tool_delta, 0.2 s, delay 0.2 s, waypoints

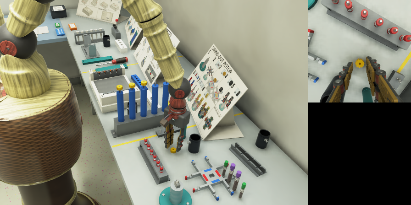R 104 844 873, 0 100 0, -80 0 61, 33. Base. Camera 886, 2 59 81, 100 -3 0

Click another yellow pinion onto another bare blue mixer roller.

R500501521500500500500 B500499500
